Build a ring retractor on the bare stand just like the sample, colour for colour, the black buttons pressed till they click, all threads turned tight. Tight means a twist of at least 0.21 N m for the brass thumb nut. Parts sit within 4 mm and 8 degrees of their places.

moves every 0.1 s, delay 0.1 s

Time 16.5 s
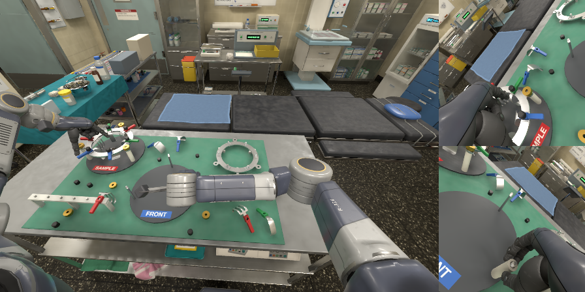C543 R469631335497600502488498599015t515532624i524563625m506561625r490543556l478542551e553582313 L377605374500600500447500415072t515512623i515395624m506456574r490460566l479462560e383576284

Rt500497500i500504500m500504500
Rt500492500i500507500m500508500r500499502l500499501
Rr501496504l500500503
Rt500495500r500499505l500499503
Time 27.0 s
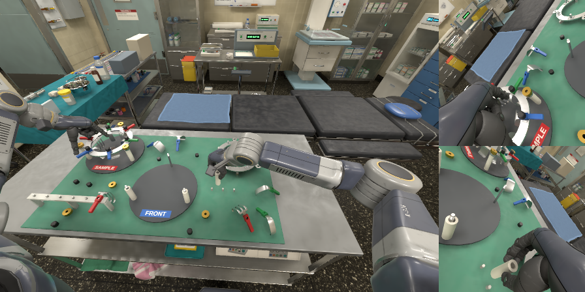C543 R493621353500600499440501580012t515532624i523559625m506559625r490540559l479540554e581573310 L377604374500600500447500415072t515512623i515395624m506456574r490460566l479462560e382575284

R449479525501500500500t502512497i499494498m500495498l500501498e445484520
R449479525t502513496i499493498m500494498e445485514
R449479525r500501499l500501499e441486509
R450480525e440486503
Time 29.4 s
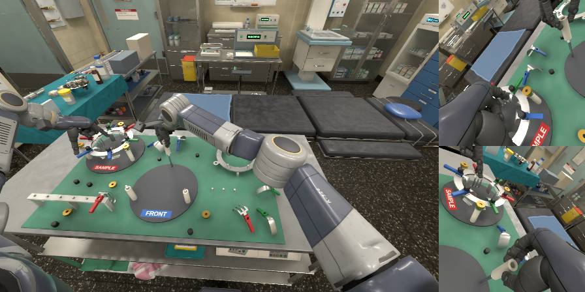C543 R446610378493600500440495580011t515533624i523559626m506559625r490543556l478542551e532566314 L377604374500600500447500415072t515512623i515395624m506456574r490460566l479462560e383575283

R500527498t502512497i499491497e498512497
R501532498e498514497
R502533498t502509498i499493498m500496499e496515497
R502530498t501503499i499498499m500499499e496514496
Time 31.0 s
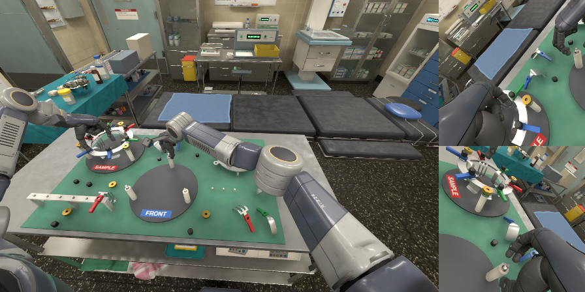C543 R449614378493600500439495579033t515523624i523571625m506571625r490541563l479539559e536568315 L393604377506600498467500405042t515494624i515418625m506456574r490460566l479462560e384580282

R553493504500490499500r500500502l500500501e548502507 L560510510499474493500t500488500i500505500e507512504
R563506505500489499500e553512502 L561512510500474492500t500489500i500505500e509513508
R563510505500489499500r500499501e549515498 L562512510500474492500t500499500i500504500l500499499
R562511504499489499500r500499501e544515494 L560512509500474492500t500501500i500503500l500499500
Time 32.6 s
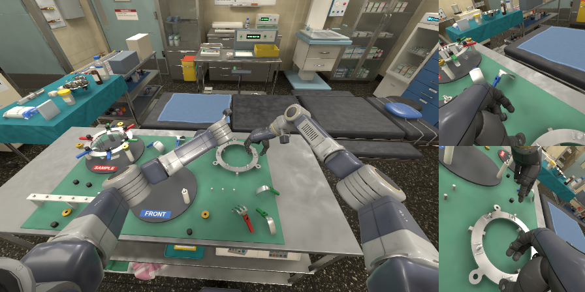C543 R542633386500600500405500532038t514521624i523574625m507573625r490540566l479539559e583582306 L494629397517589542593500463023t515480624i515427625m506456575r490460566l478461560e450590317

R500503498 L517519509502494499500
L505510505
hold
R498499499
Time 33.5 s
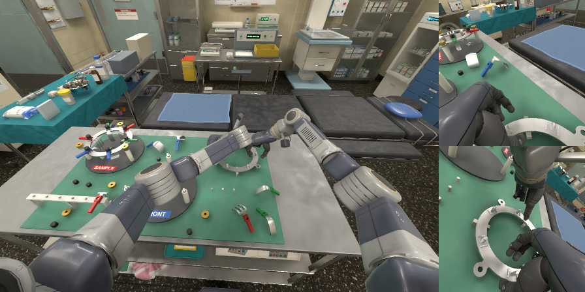C543 R542635386500600500405500532038t514521624i523574625m507573625r490540566l479539559e583582306 L499635400515588544595500468023t515480624i515427625m506456575r490460566l478461560e459588316

hold
hold
hold
R499507499 L499506499
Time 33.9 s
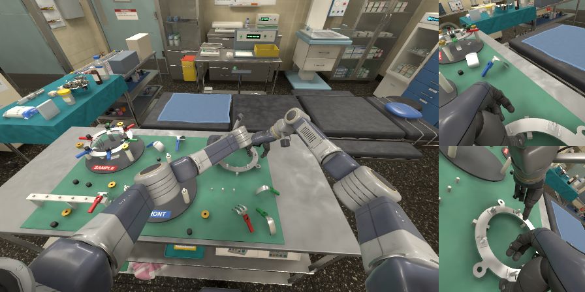C543 R542634386500600500405500532038t514521624i523574625m507573625r490540566l479539559e583582306 L499635400515588544595500468023t515480624i515427625m506456575r490460566l478461560e459589316

R498515499t501504500i500496500m500496500 L499514499501499499500t500496500i500503500
R498518499t501511500i500488500m500489500 L499517498t500488500i500510500
R499516499500499499500t500511500i500488500m500489500 L499514498i500510500
R499510499t500503499i500498499m500499499 L499508498t500499500i500503500
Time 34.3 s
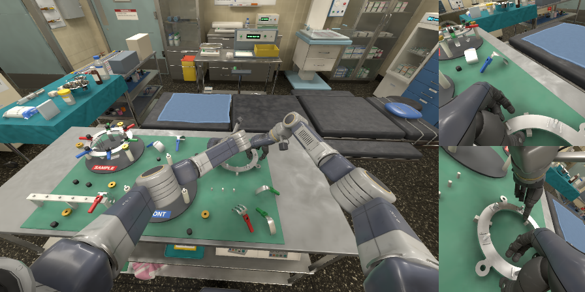C543 R542641387500600500405500532023t515528624i524566626m507566625r490540566l479539559e580585306 L499641400515588545595500469013t515473624i515433625m506457574r490460566l478461560e460591315

Rt501511497i499496498m499496498r500500498l500500498 L499504498t501494498i501505498m500500499r500500499l501500499
Rt503522492i499491496m499491496r500500497 Lt501484495i502515495m500500497r500500497l501500497
R499499499t503526490i499488496m499488495l501500497 Lt502474491i503523491m500500497
Rt503525491r500500497 Lt502474490m500500497r500500497l501500497
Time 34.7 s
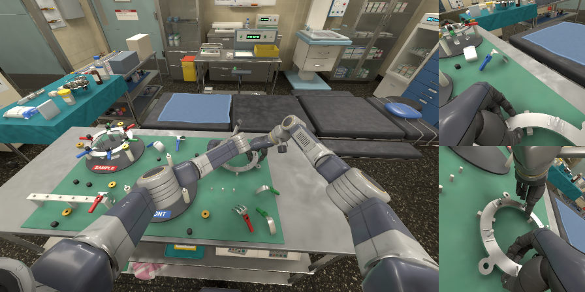C543 R542643387501600500405501532018t515531623i523563624m506564624r490540563l478539558e580585307 L499641400515588545595500468009t516471624i516439624m506455571r490460564l479461558e460591315

Ri498489497m499488496r500500497l501501498 Lt502473490i504522491m500500497r500500497
Rr500500497l501501498 Lm500500497r500500497l500500498
Rr500500497l500500498 Lm500500497r500500497l500500498
Ri499489496l500500498 Lm500500497r500500497l500500498
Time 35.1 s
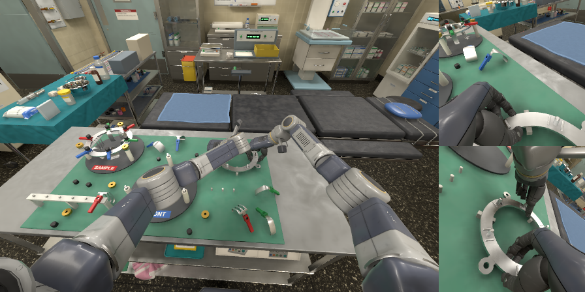C543 R542642387501600500405501531017t515531624i523562625m506564625r491540560l479540555e580585306 L499642400515588545595500469008t516469624i515438624m506455567r490460561l479461555e460591315

R499497499m500488495r499501497l500500498 L499500498
R499491499 L499494498m500500497r500499497l500499498
R499483499l500501498 L499486499
R499473498 L499473499t502478492i504520492l500499498
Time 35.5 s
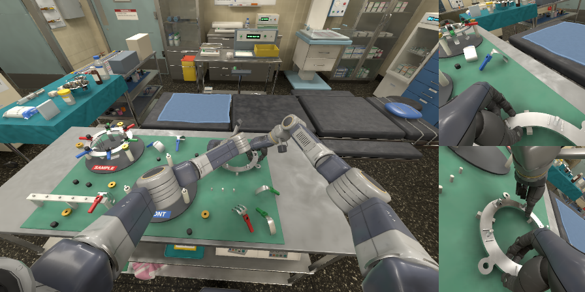C543 R542641386501600500405501531017t515531624i523562625m506564625r490541557l479540552e581584306 L499640400515588545595500469004t516466623i516440624m506455563r490459558l479460553e459591315

R499464497r500502499l500501499 L499466498r499499499l500499499e497486507
R500460497 L499460497t501483493i503518492r499498499e496483508
R499461497500501501500 L499461498500501500500t501482493i502519492
R495466493500505501500e512487497 L497466499500505500500t501481492
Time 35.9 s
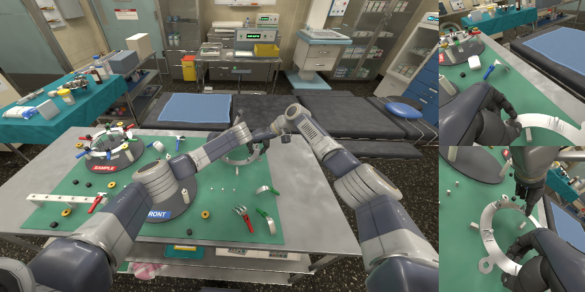C543 R542626386501600500405501532017t515531624i523563625m506564625r490542556l478542551e584579306 L499626400515588545595499469000t517463622i517441624m506455563r490458556l478459551e457585318

R491471487500509500500 L496472501500509501500
R488480482500512500500 L495480501500512500500
R487488481500514500500 L494488501500515500500
R485494480500515500500 L495494501500515500500
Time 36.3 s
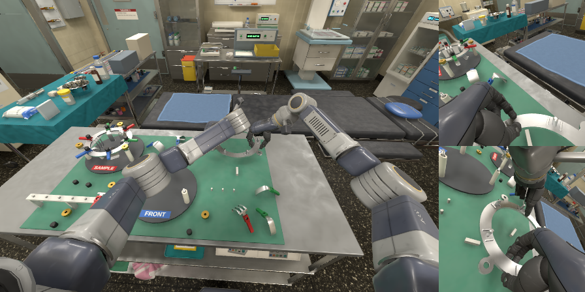C543 R538616381501600500411501545017t515531624i523563625m506564625r490542556l478542551e593578301 L497616401521588542589499455000t516463622i516441624m506455562r490457556l478459551e448584319

R484496481500516500500 L495496502501515500500
R484498481500516500500 L496497501501515500500t502483493
R484498481500515501500 L497498500500515500500
R484498482500515501500 L497499500500515500500i503517492l500499499e482502497
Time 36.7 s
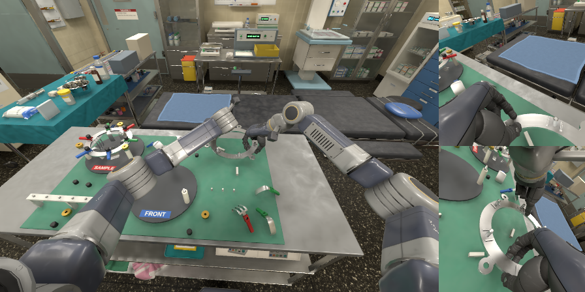C543 R531615373501600500424501564017t515531624i523563625m506564625r490542556l478542551e598580296 L496615402530588536577500436000t516463622i516441624m506455562r490457556l478459551e440587318

R483499483500515500500 L498499500500515500500
R482499483500515500500e501495501 L498499500500515500500
R482499483500515500500 L499499499501515499500
R482498484500515500500 L499498498501514499500
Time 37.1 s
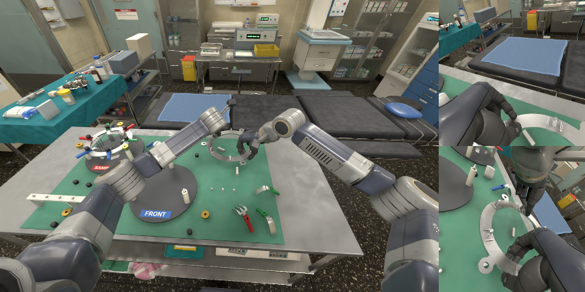C543 R524616366501600500440500580017t515531624i523563625m506564625r490542556l478542551e599579296 L496616402538588528560500420000t516463622i516441624m506455562r490457556l478458551e433588316

R481498484500515500500t502524491m499487494 L499498498500514500500
R480498485500515501500 L500498498500515500500
R481499486500515501500 L501498497500515500500e490499498
R481499486500515500500 L501498496501515500500
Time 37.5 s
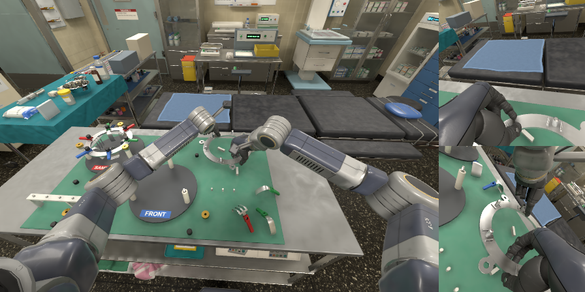C543 R515616360500600500462500592017t515531624i523563625m506564625r490542556l478542551e595579300 L497616401544588517538499408000t516463623i516442624m506455562r490457556l478458551e428589315

R480498487500515500500 L502498496501515500500
R480497488500515500500e477496515 L502499495500515500500t501482492i503518492
R480498488500515500500e475496515 L502498495500515500500
R480498489500515500500e474497514 L502498494500514500500
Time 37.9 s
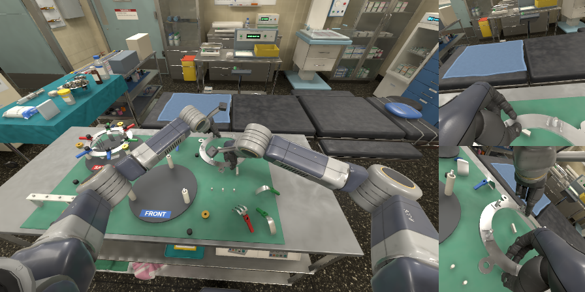C543 R508616356500600500481500598017t515531624i523563625m506564625r490542556l478542551e586578306 L498616400547588508519499402000t516463623i516442624m506455562r490457556l478458551e425589313

R480499489500515500500e472499513 L503498493501514500500
R480499490500515500500e471499512 L503499493501515500500
R480499490500515500500e469499511 L503500492500515500500
R481499491501514500500e469500509 L503500492500514500500
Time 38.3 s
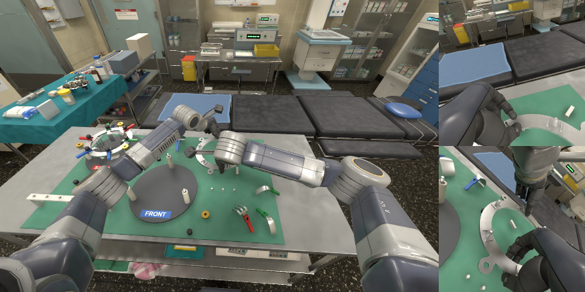C543 R499616352500600499503501600017t515531624i523563625m506564625r490542556l478542551e573578311 L500616397547588498497500400000t516463622i516442624m506455562r490457556l478458551e423589313

R483501492501513500500e471500507 L503500492500513500500
R487502494500510500500e477500505 L502501493500511500500
R491502496500507500500e484500503 L502502495501507500500
R496501497500504500500 L502501497501503500500
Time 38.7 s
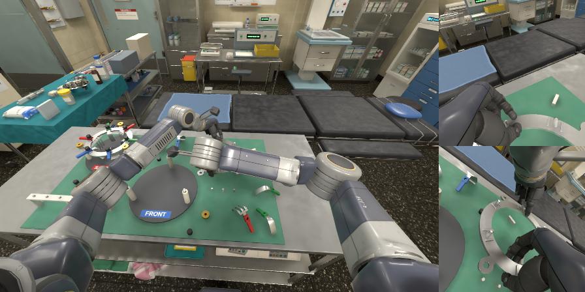C543 R492617349500600500521500598017t515532624i523563625m506564625r490542556l478542551e563578314 L501617394546588490479500402000t516464623i516442624m506455562r490457556l478458551e424590313

Rt502523491m500486493 L501499498500501500500t502481492i504519492
hold
hold
Lt500481492i499513494
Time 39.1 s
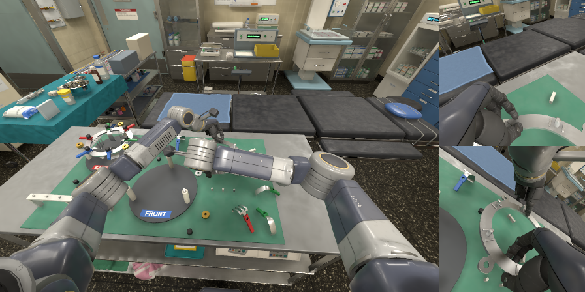C543 R491618349500600500523500597006t515540621i523560624m506561624r490542556l478542551e562578314 L501617394546588489477500403000t516459621i522450621m506455562r490457556l478458551e423590313

Rt501513496i498489497m499487494
Rt500506499i499491498
Ri499491497m499490495 Lt503483493i499515493
Rt500509497i499490496m499489495 L500498499t503483493
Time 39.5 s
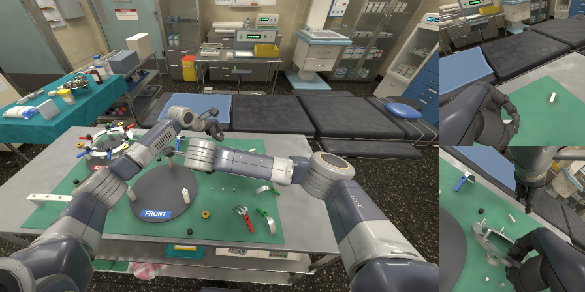C543 R491618349500600500523500597000t515544620i523555623m506556622r490542556l478542551e562578314 L501617394546588489477500403000t515458621i520450622m506455562r490457556l478458551e424590313

Rt501511496i498491497 Li500516492
Rt501512496 Lt504482492i503515492
hold
Rt501513495i499491496m501490495 L501500499t504483491i503514492
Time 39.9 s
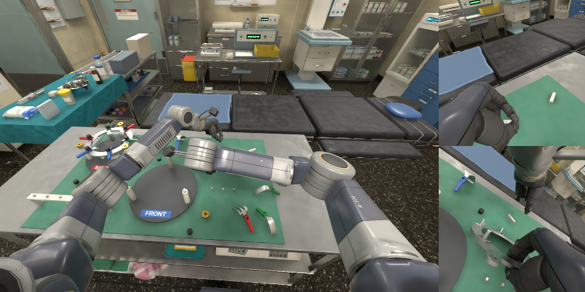C543 R491617349500600500523500597000t514543621i522554623m505554622r490542556l478542551e562578314 L501617394546588489477500403000t513458622i517450622m506455562r490457556l478458551e424590313

Rt500506498i500495498m501494497 L501501499t504488494i503509495m500500501r500500501l501501501
Rt499501500i500498499m500497499 L501501498t502503499i500494501m500500502r500501504l501502503
Rt499498501i500500501m499500500 Lt501520502i498479504m500501506r500502508l501502506
Rt500497502i500501501m500501501 Lt500524503i497475504m500500508r500502507l501502507
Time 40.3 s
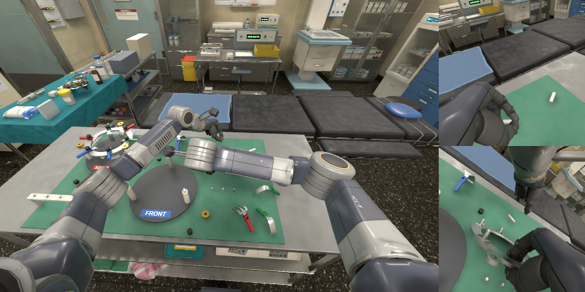C543 R491618349500600500523500597000t514542622i522554623m506554622r490542556l478542551e562578314 L501617394546588489477500403000t514460621i519446623m506456564r490458559l478459553e424590313

Rt501498501m500502501 Li498482502l500501505
Ri501501500m500502501r500500501l500500501 Lt500508501i499494500m500500506r500500502
Rm500502502r500499503l501499502 Lt500501500r500500502l500500501
Rt501501500i501502501r500499504l501499503
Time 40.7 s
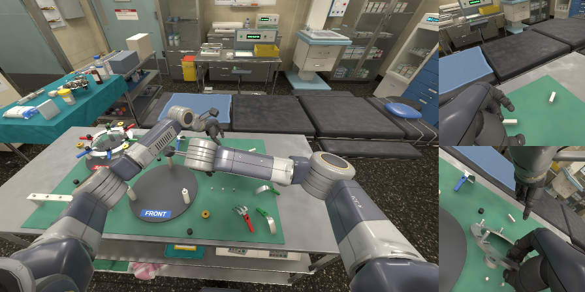C543 R491618349500600500523500597004t514537624i523555624m506556624r490542557l478541552e562578314 L501617394546588489477500403026t514482624i515425626m506456573r490460565l478461559e424590313

R500500499t501496501i500505501m500504501r500499506l500498505 Li500501500
Rl500499504
Rt500497500
R501499500r500500502l500500502 Lt501499501
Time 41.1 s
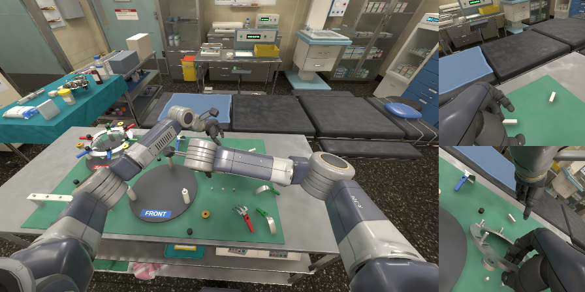C543 R491618349500600500523500597014t515531625i523560625m506560625r490541563l478539557e562578314 L501617394546588489477500403025t514481624i515426626m506456574r490460566l478461559e424590313

Rr500500502 Li500501500
R500499499t501504499l500500502 Li500503500
R500502496r500499502l501500501 L500500498t500495500i500506500
R500505493t500505499 L499502497499499500500t500495500i500506500
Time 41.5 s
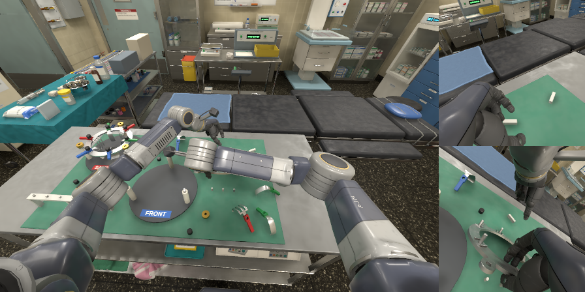C543 R491618349500600500523500597016t515530625i523560625m506560625r490541565l478539559e562578314 L501617394546588489477500403023t515480625i515428626m506456574r490460566l478461559e424590313

R500508491t500505499 L497506495497499500500t500495500
R499510490t500505499 L495509492496499501500t500495499i500506499m500500499r500500499
R499511490t500505500 L494511490496498501500t500498500i500501500m499500500r501500500
R499511489t500505500 L493512490495497501500r501500500
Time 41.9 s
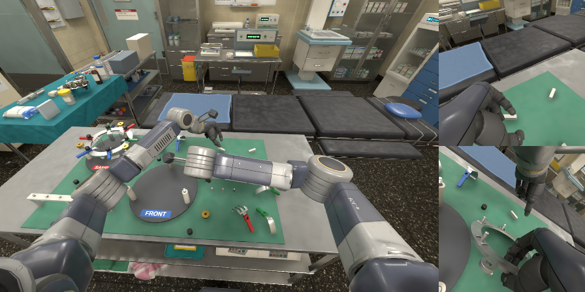C543 R491622346500600500523500597014t515532624i523560625m506560625r490540566l479539559e562581313 L499621391546588486479495402013t515473624i516435625m506456574r490460566l478461559e422592311

R500512490 L492514489494497501500r500500501
R500513491t500505499 L492515488494497500500i499499500r499500500
R500513491 L492515489494497500500m501500500
R500512491e500505498 L492514489494498501500
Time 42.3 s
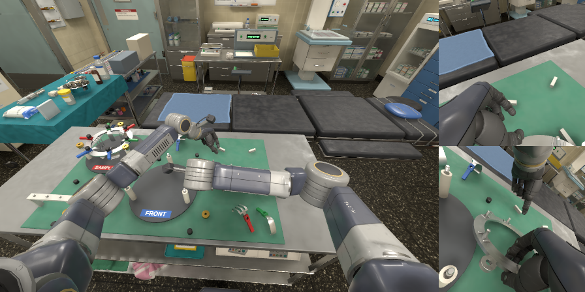C543 R490628342500600500523500597012t515533625i523560625m506560625r490540566l479539559e562585312 L495627387546586481484487402014t515474625i515433626m506456574r490460566l479461559e420595309

R499513492e500503499 L493513490495498501500
R500513494 L494511491496498500500
R500512495 L495508493496498500500
R500509495t500504498 L497505495
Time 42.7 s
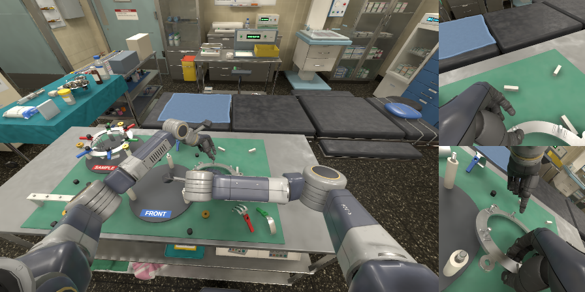C543 R490634339500600500523500597012t515534625i523560625m506560625r490540566l479539559e562588311 L492632383547585476487479403014t515474625i515433626m507456574r490460566l478461559e419598307

R500505497 L499502497499500500500
hold
hold
R501498499
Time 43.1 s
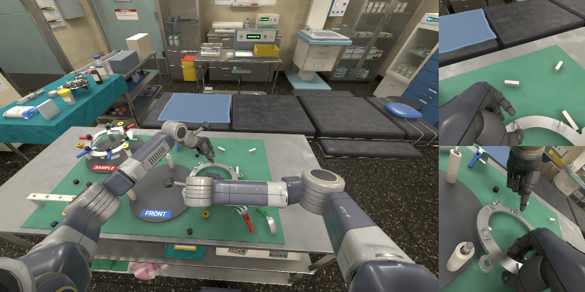C543 R490637338500600500523500597012t515534624i523561625m506561625r490540566l479539559e562588310 L492633382547585474487478403014t515474625i515433626m507456574r490460566l478461559e419598306

hold
Rt500503499
Rm501499500 L502499499
Ri501499500m501498500
hold
Rt500503500
hold
Rm499499499 L500502499
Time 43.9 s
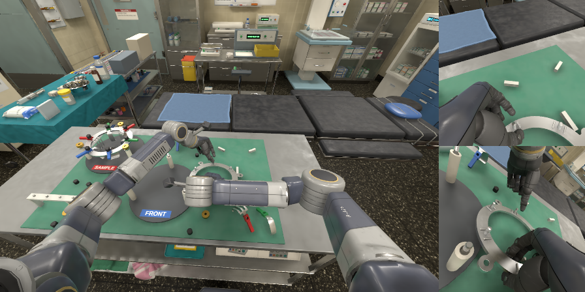C543 R490637338500600500523500597013t515533625i524560625m507561626r490540566l479539559e562588310 L492633382547585474487478403014t515474625i515433626m507456574r490460566l478461559e419598306

Rt500504499i499499500 L500509499
L499515499499499500500t500494500i501506500e502502499
L499517499
Rt500504499m500498499 L499514499t500494500i501506500
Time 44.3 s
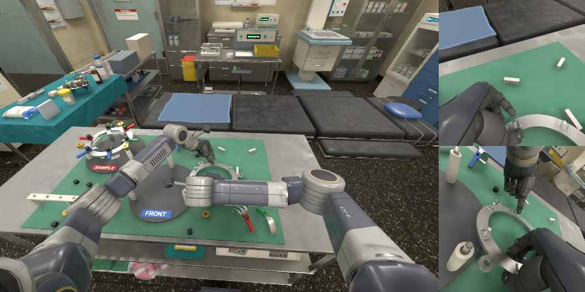C543 R490637338500600500523500597013t515533625i524560626m506561625r490540566l479539559e562589310 L491639382547584474488477403008t515469625i516437626m507456574r490460566l478461559e419599305

L501508499t500495500i501506500
Lt500495500i500506500
Lt500495500i500506500
Rt501505498i500498499 Lt500495500i501506500
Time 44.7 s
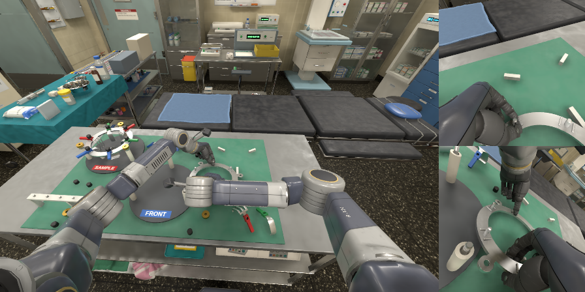C543 R490637338500600500523500597013t515533625i524560626m506561625r490540566l479539559e562589310 L491642382547584474488477403000t515464625i516443626m507456574r490460566l478461559e420600305

Rt501514496i499493498m499494498r500500498l500500499 Lt500494498i501507498
Rt503523492i498489496m499489495r500500497l500500497 Lt502485494i503516493m500500497r500500497l500500498
Rt503528488i498486495m499487494r500500497 Lt502476489i504523488l501500497
Rt503525489r500500497l501500497 Lt502476489i504524487m500500497r500500497
